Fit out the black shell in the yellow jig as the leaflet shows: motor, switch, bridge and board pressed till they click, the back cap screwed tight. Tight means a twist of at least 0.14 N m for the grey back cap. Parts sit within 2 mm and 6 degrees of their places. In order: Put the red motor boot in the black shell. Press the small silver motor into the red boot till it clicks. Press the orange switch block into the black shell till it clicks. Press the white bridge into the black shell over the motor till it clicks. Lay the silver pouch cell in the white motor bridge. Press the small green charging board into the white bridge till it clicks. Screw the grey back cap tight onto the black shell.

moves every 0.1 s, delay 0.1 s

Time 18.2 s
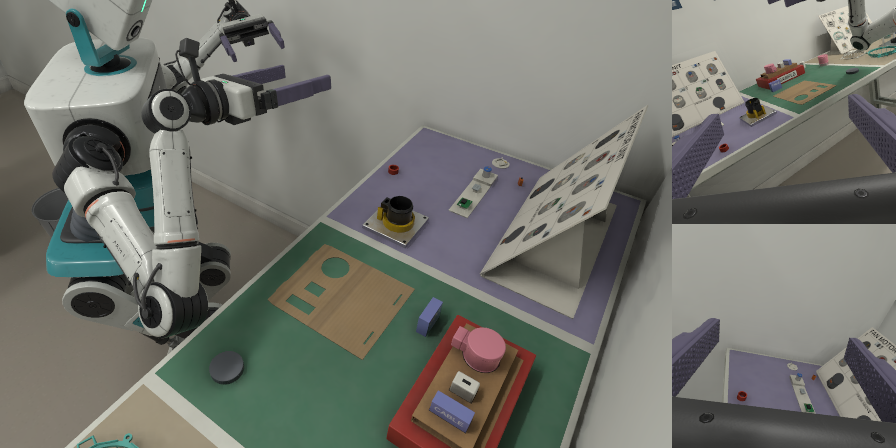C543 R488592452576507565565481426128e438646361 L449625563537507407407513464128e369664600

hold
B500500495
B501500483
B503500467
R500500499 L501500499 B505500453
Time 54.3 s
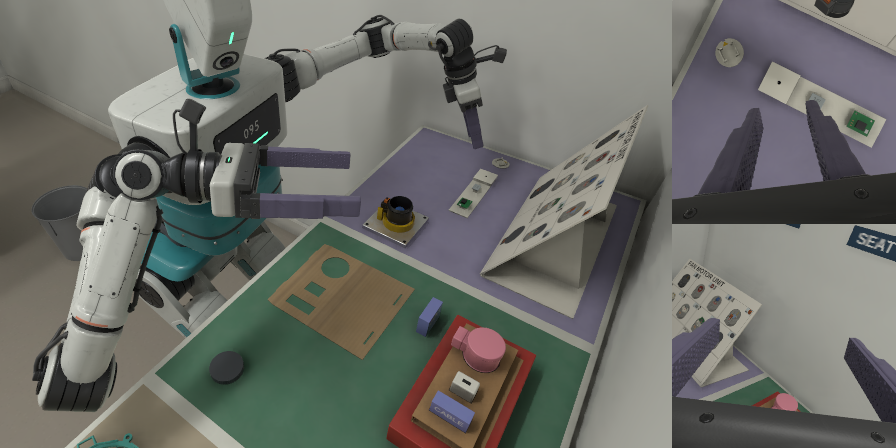C543 R508592371600507504506481402128e412646330 L595652496538592502505500400045e530612555

L549501531501484495500
L547504530501485495500
L539515525501488495500
L531527519501491495500
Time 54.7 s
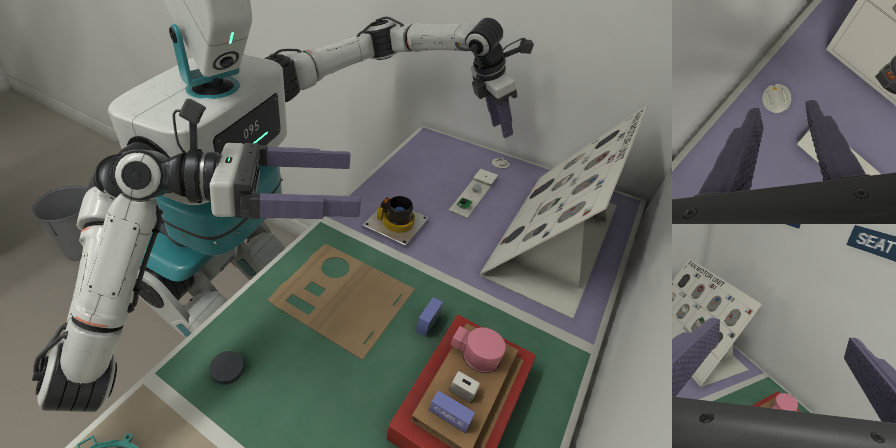C543 R508592371600507504506481402128e412646330 L614655509542590512527501404045e533613551

L519534511500494497500
L508537504
L503534500
L501528499500500499500
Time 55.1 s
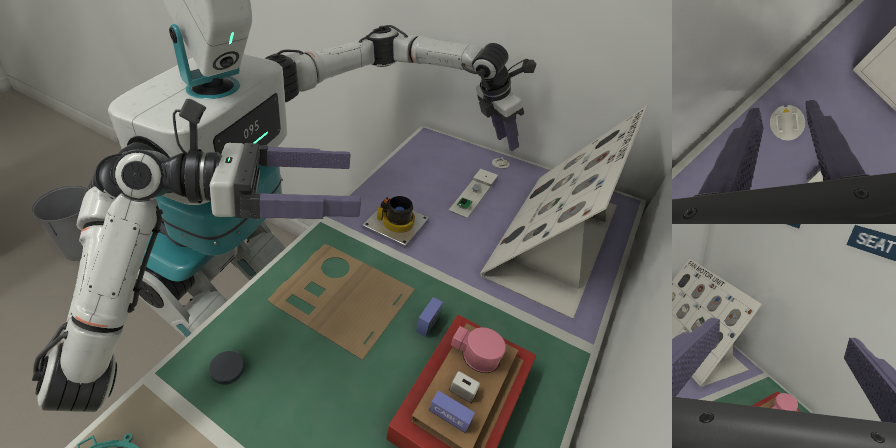C543 R508592371600507504506481402128e412646330 L619670513543589515532500405045e533618551

L500517499
L499508499
hold
hold
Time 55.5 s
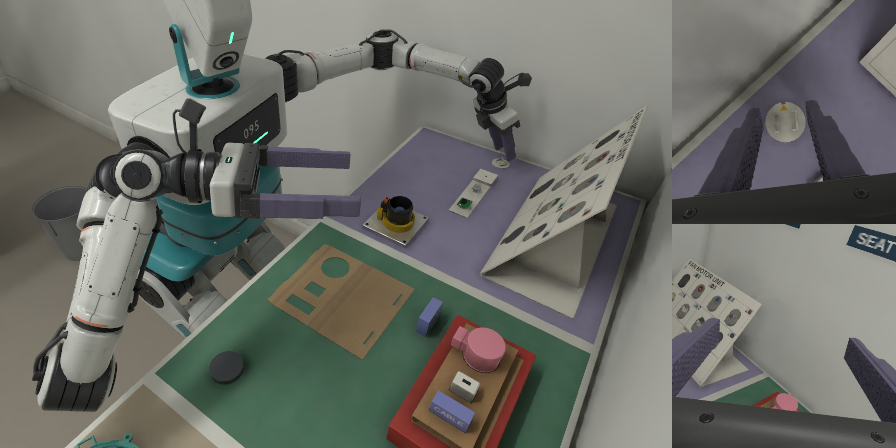C543 R508592371600507504506481402128e412646330 L619675512544589515532500405045e533619551

hold
L501508501500501500500
L502516502
L502517502500501500500
L501511500
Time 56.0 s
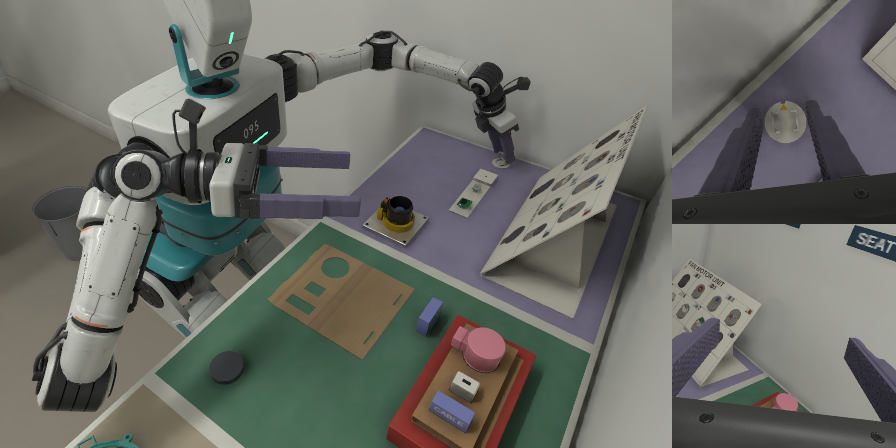C543 R508592371600507504506481402128e412646330 L620679513544589514531500405045e533621552

L500506500
hold
hold
L500499500500500500476
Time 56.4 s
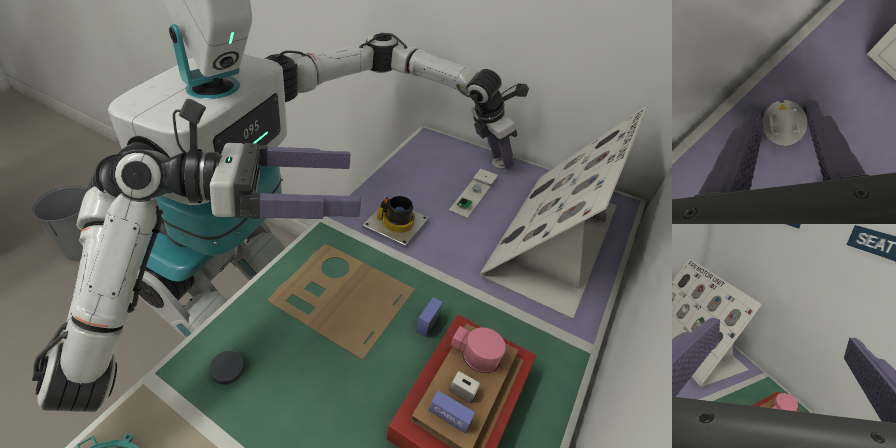C543 R508592371600507504506481402128e412646330 L620681513544589514531500405045e533621552

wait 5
L500500500500500500492
hold
hold
L500486500
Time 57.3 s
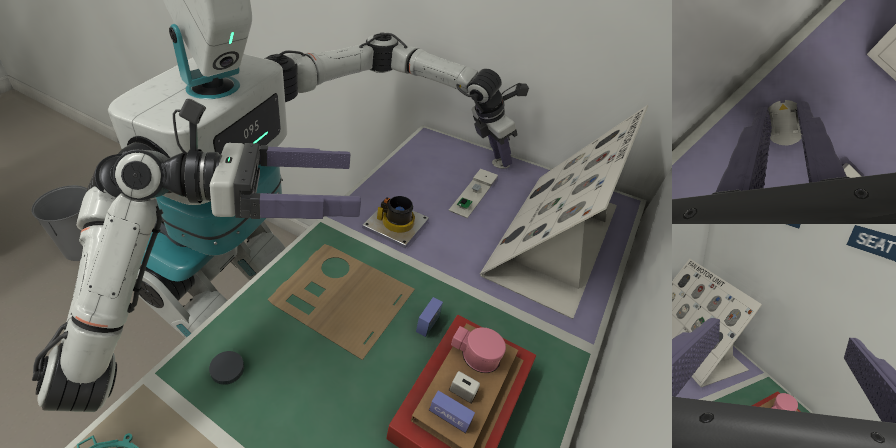C543 R508592371600507504506481402128e412646330 L620681513544589514531500405028e533621552

L500470500
L499455499e500483498
L497448497500501500500
L487449489500505500500
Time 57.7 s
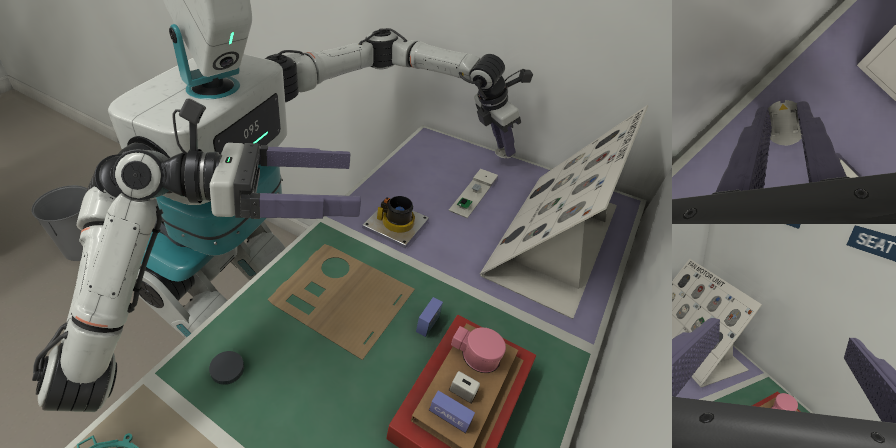C543 R508592371600507504506481402128e413646330 L620667513544589514531499405028e533615551

L474457479501509500500
L463474470501512500500
L456491463500515501500
L453499460500516501500
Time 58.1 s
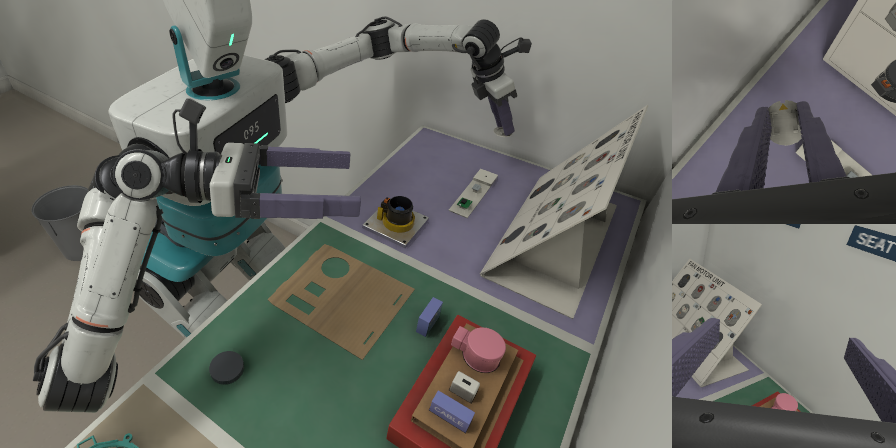C543 R508592371600507504506481402128e413646330 L607651502547588508516500401028e531613554

L451501460500516501500
L451502460500516501500
L452502460500516502500
L451502459500517502500e504494494
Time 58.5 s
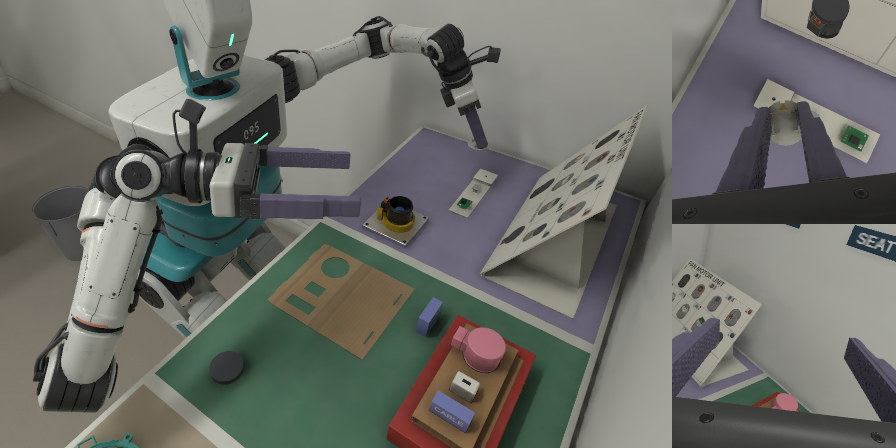C543 R508592371600507504506481402128e413646330 L586651485547588497492501400028e531613554

L451502459499517501500
L450501459499517501500
L450502459500517501500
L450501459500516501500
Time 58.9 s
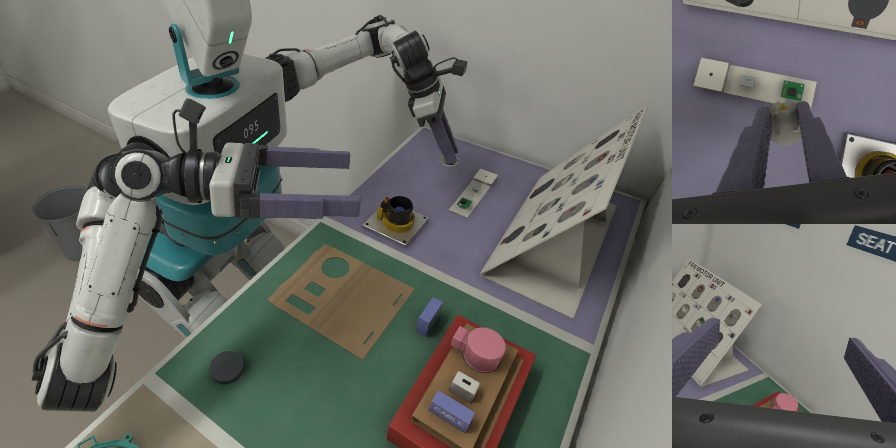C543 R508592371600507504506481402128e412646331 L565651467544588485467500405028e534610549

L451502460500516501500e513492474
L455509464500515501500e511492474
L461517469500513501500e511500476
L476523480499509501500e507508485
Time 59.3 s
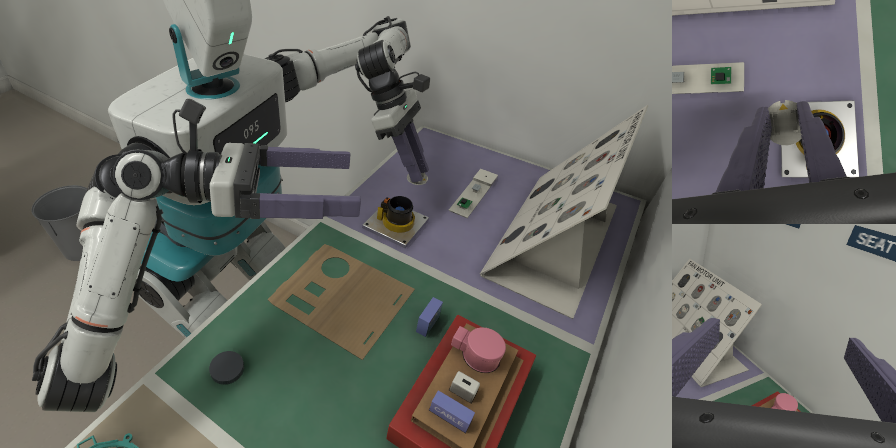C543 R508592371600507504506481402128e412646330 L545653451540589476447501415028e540608537

L490525491e503510495
L497518498
L499508500
hold
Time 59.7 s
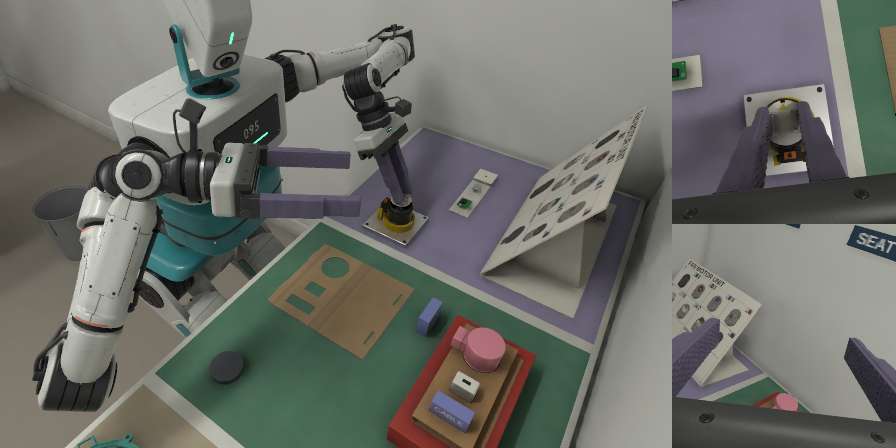C543 R508592371600507504506481402128e412646330 L541662447538589473442500418028e540611536

L500501500
hold
hold
L500504500
L500508500500501500514
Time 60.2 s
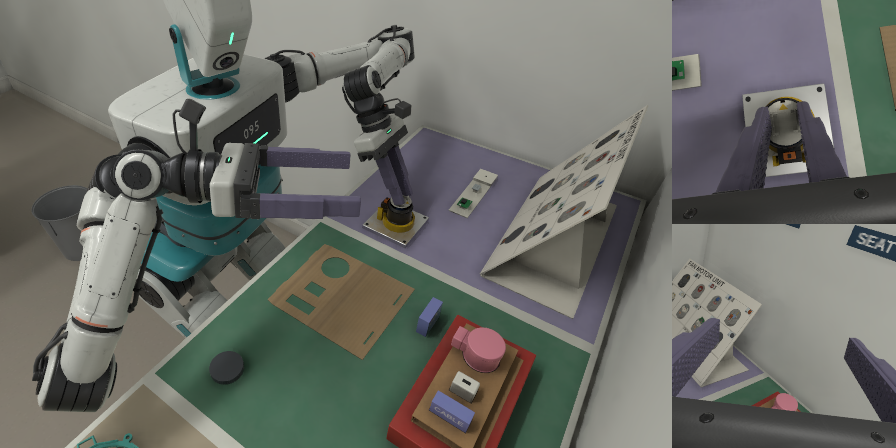C543 R508592371600507504506481402128e412646330 L541662447538589473442500418028e541611536

L501506500500501500505
L501501500500500500500
L500500500
hold
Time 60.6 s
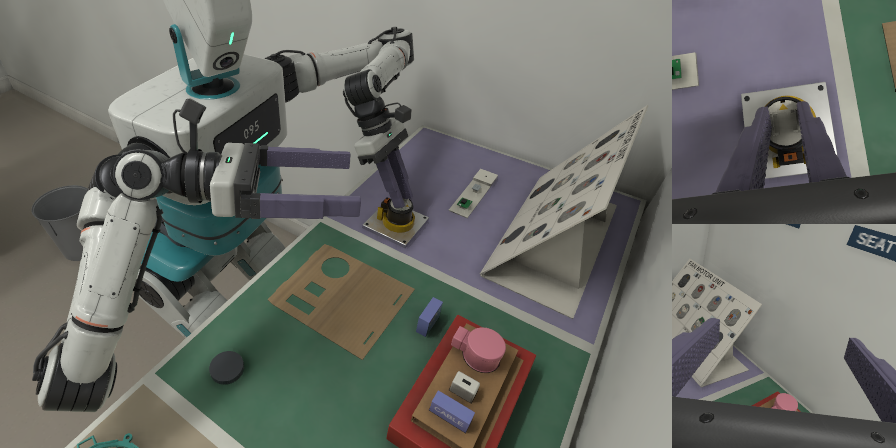C543 R508592371600507504506481402128e412646330 L541664447537589473442500419042e540612536

hold
hold
hold
L500500500500500500475
hold
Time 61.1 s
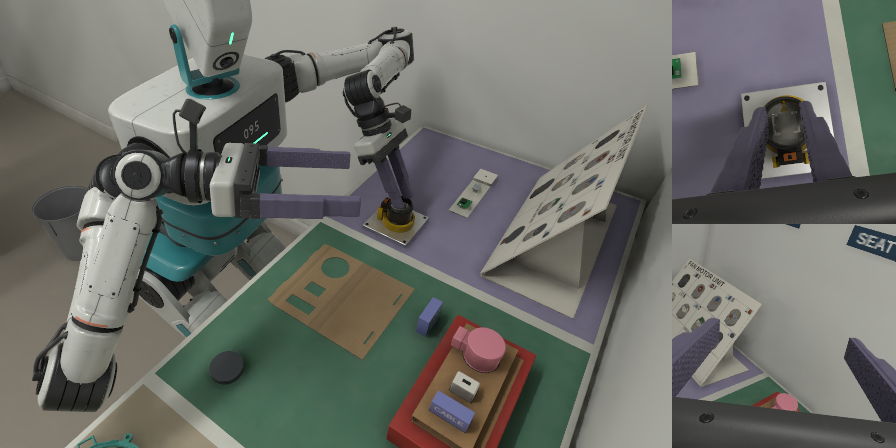C543 R508592371600507504506481402128e412646330 L541665447537589473442500419023e541612536

hold
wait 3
L500501500
L500503500
L500505500
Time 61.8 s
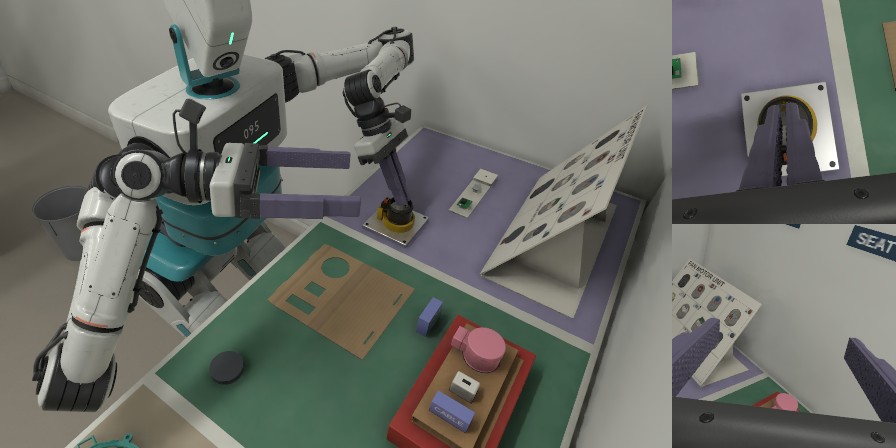C543 R508592371600507504506481402128e412646330 L541665447537589473442500419006e541613536

L500505500
L500505500
L500505500
L500505500
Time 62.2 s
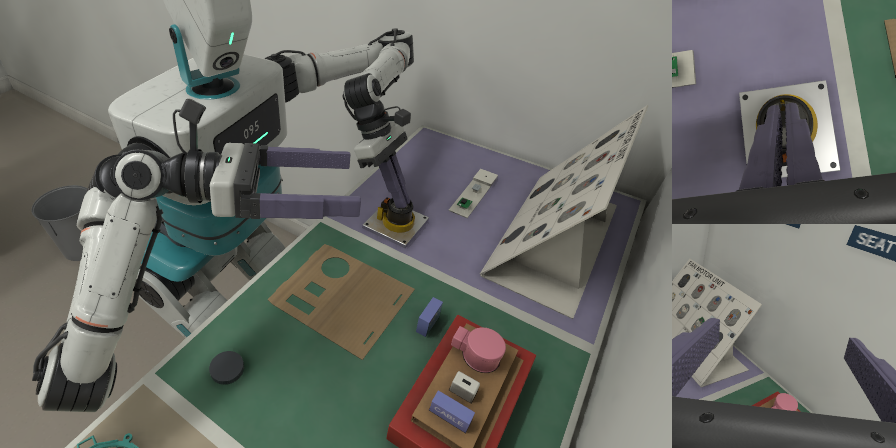C543 R508592371600507504506481402128e412646330 L541667447537589473442500419006e541614536

L500506500
L500506500
L500500500500500500500
hold
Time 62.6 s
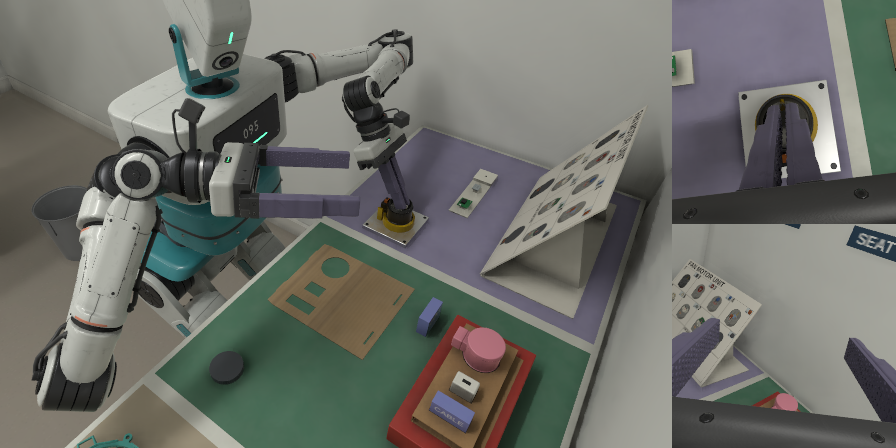C543 R507592372600507504506481402128e412646330 L541667447538588473442500419006e541614536

hold
hold
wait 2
L501488500
L503477502501503501500
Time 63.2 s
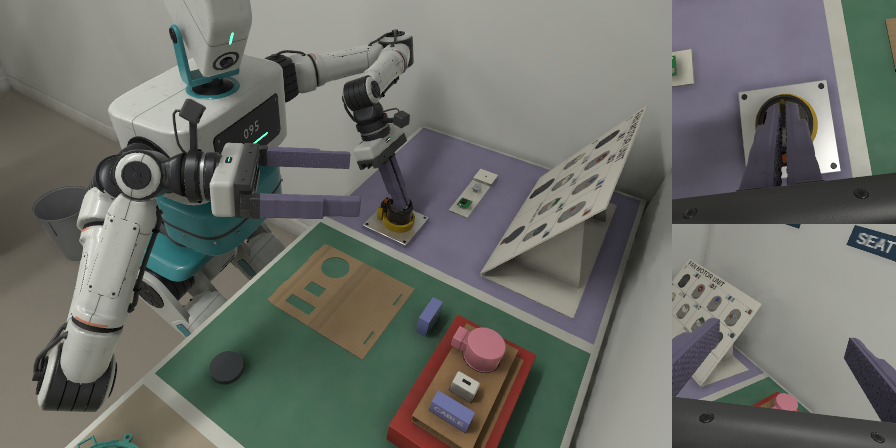C543 R508592371600507504506481402128e412646330 L541667447538589473442500419006e541613536

L514477508504512501500
L526484515508521501528
L533492520510527501500
L535498521512529499500
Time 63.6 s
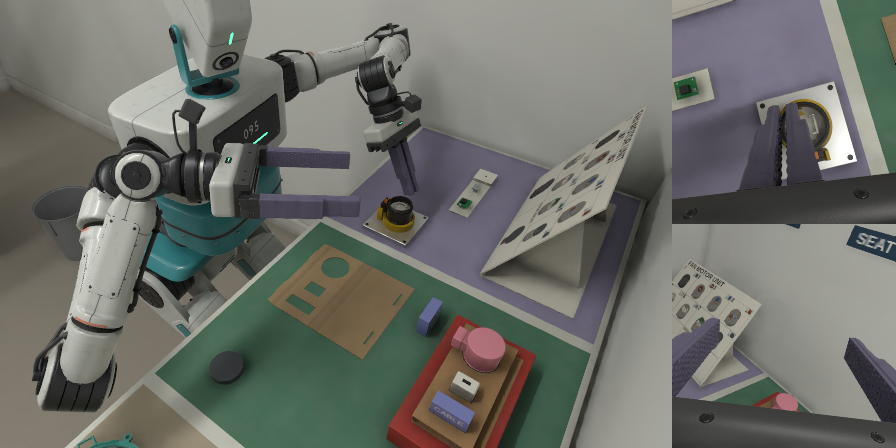C543 R508592371600507504506481402128e412646330 L548658452530591473425505434006e537612544

L536500522514529494500
L536500523516528489500
L536500523516527486500
L536499523515527485500
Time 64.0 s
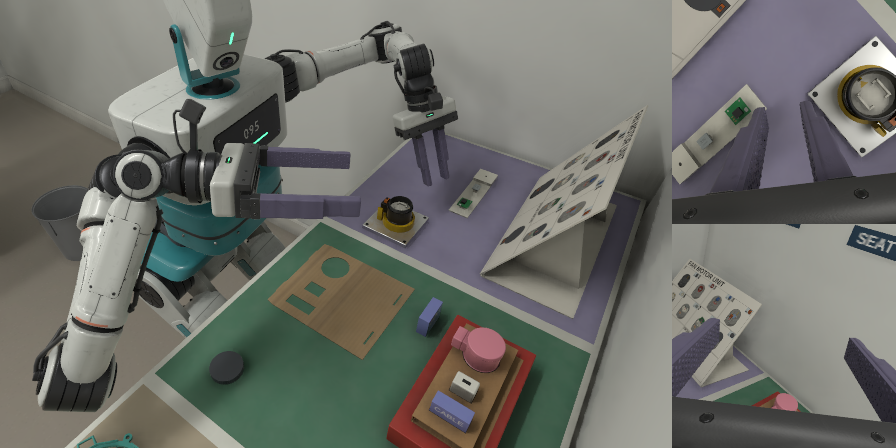C543 R508592371600507504506481402128e412646330 L564658462529594480407524474034e535613548

L537500524515528489500e495499508
L537500524515529495500e496496506
L537501524515530500500
L536505523515529504500
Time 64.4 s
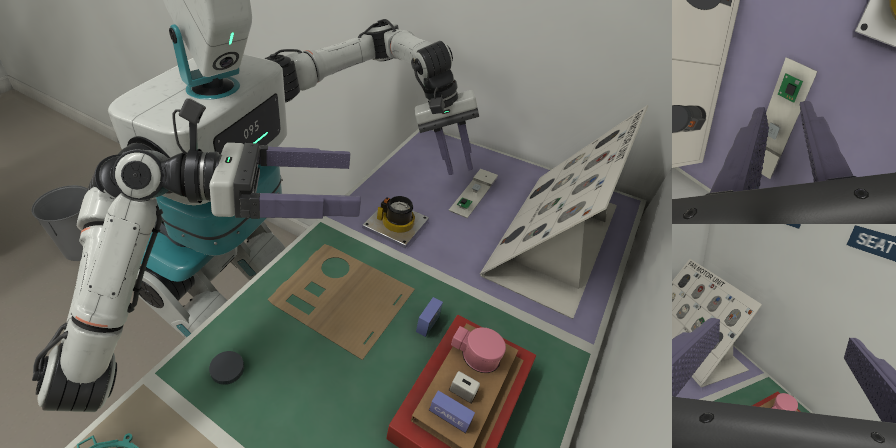C543 R508592371600507504506481402128e412646330 L580658472534593487409536521034e534612550

L530518519514525510500
L523528514512520514500
L513531508509512517500
L505528503506504517500
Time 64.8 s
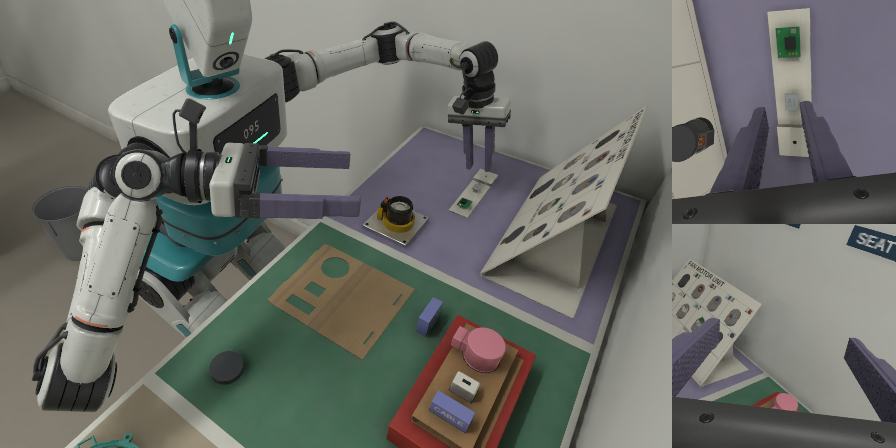C543 R508592371600507504506481402128e412646330 L592667480513599496418513556034e539614539

L501517500503500511500
L500508500501500503500
hold
hold
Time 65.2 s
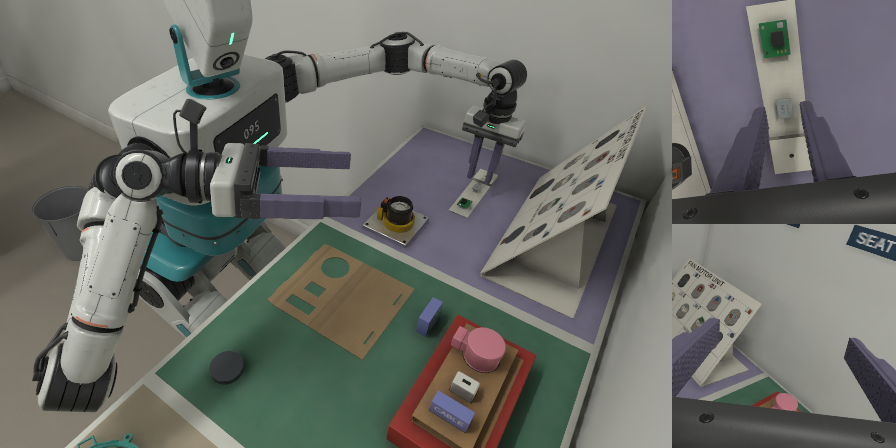C543 R508592371600507504506481402128e412646330 L593673480500600500418500558034e541615534

hold
L501508501
L501516502500501500500
L501517502
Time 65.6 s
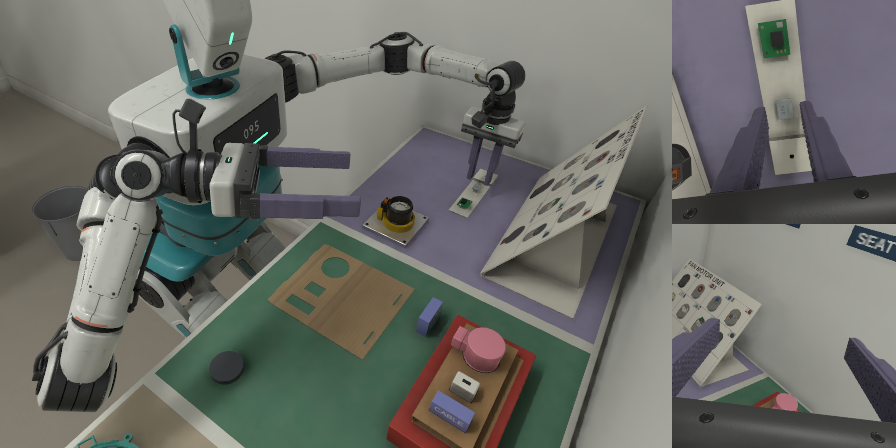C543 R508592371600507504506481402128e412646330 L593676480500600500418500558034e541616535

L500511501
L500506500
hold
hold
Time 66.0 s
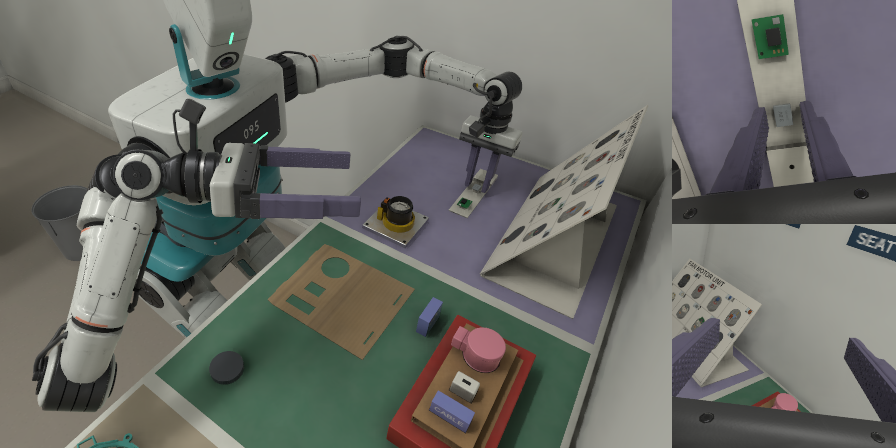C543 R508592371600507504506481402128e412646330 L593680481500600500419500558034e541617535

L500499500500500500479
hold
hold
hold
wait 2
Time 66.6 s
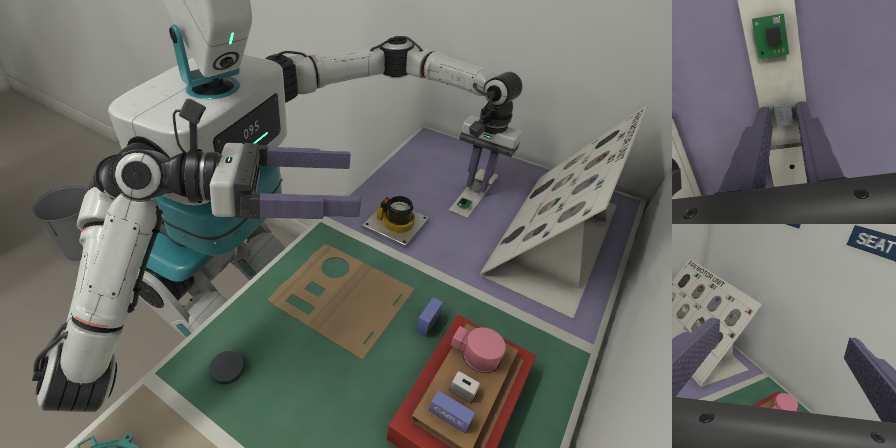C543 R508592371600507504506481402128e412646330 L593680481500600500419500558017e541617535

hold
L500500500500500500495
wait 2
L500488500
L499474499500500498500
L496460497498500490500
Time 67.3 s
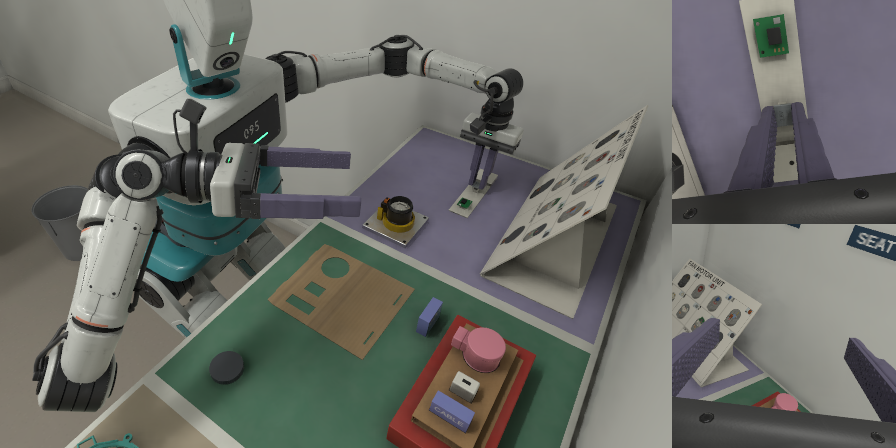C543 R508592371600507504506481402128e412646330 L593674480501600500419501558017e541615535

L490454495495500482500
L476461487493500481500
L463476478493500484500
L456489472494500488500
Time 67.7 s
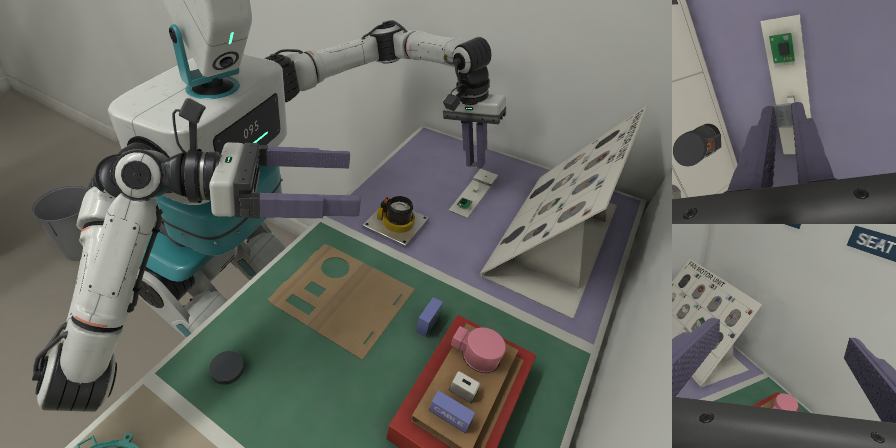C543 R508592372600507505506481402128e412646330 L583658475528595491423528557017e535612548

L453496471494501493500e496495506
L452500471494501498500e501495496
L451502471496501503500e506495488
L451503470498501508500
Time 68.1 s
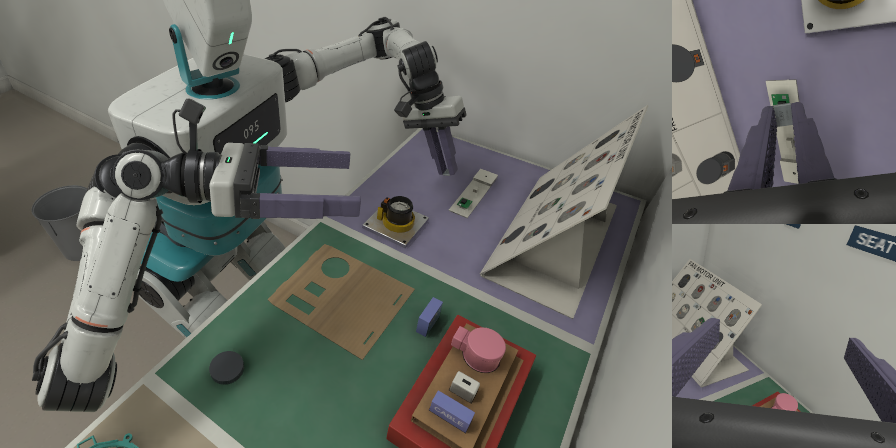C543 R508592371600507504506481402128e412646330 L563657462534593484425537555017e535610547

L452502470501501511500
L454503472504501514500
L459505475507501516500
L472513483510500517500
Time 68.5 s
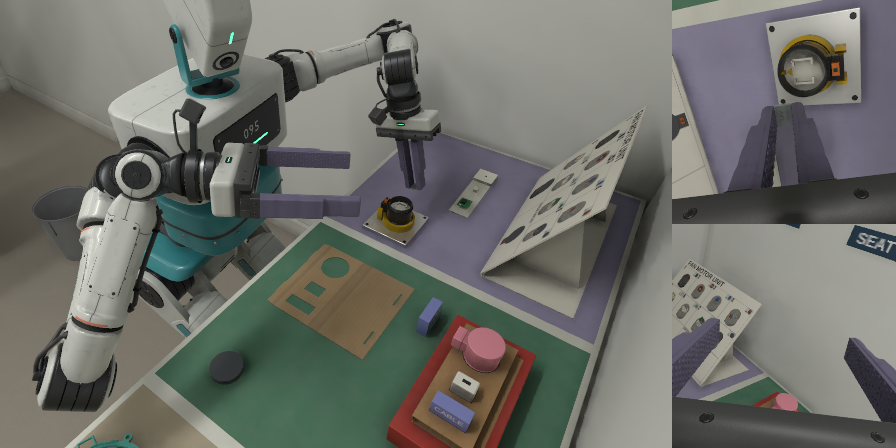C543 R508592371600507504506481402128e412646330 L543658450516598489420519557017e541607531

L486519491511500516500
L495516497507500510500
L499508499
L500502500500500500500
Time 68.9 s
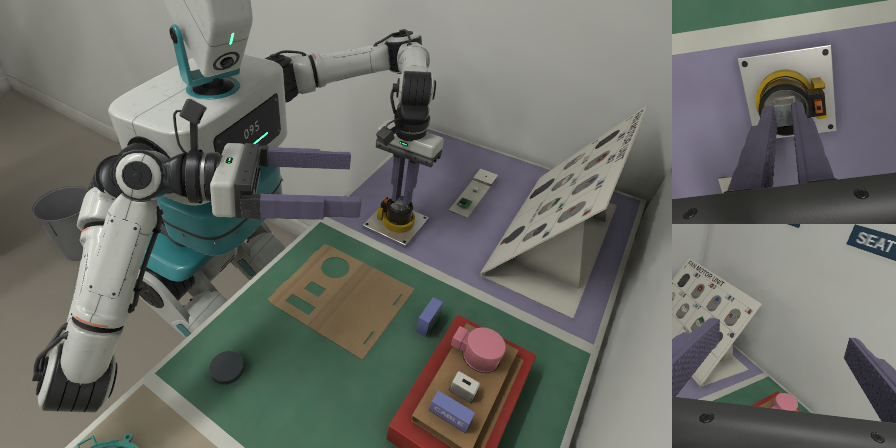C543 R508592371600507504506481402128e412646330 L539664448500600499418501558017e544609522

hold
L500500500
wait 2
L500503501
L500505501
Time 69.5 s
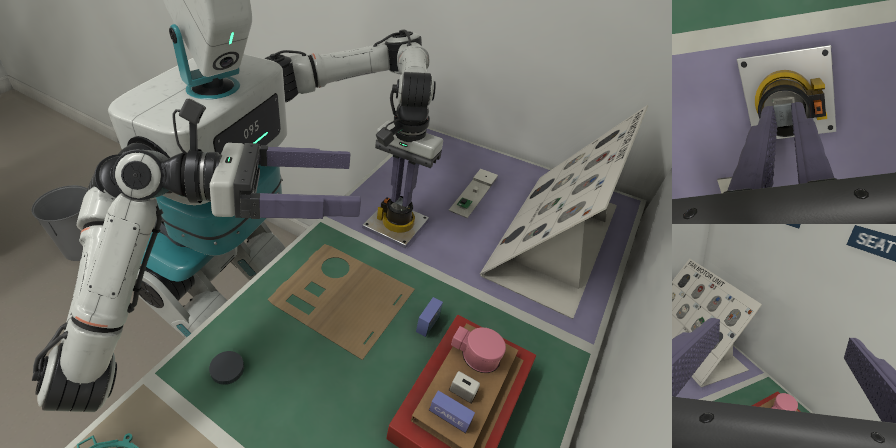C543 R508592371600507504506481402128e412646330 L539665448500600499418501558017e544610523

L500506501
L500506500
hold
hold
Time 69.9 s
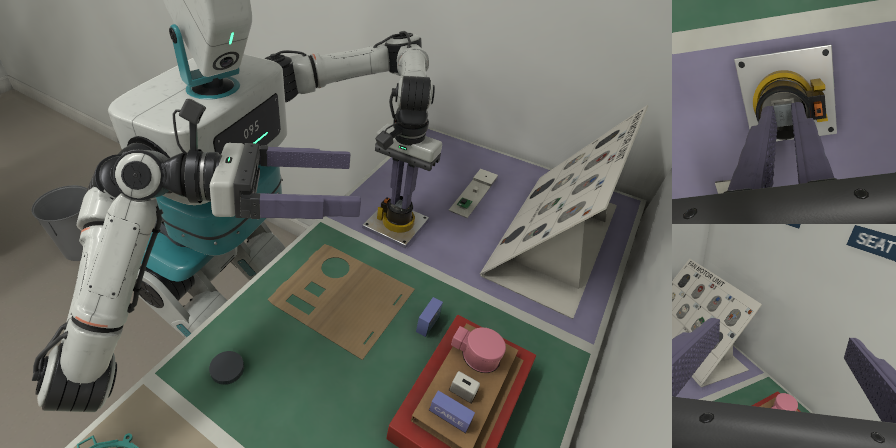C543 R508592371600507504506481402128e412646330 L539667448500600499418500558017e544611523

hold
L500500500500500500515
L500500500500500500504
hold
hold
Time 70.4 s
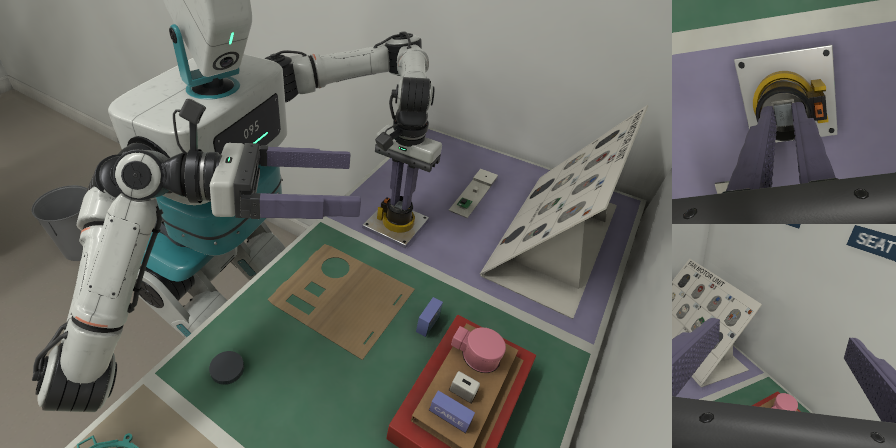C543 R508592371600507504506481402128e412646330 L539667448500600499418501558020e544611523

hold
hold
hold
L502486501500498500495
L506474502498494499500
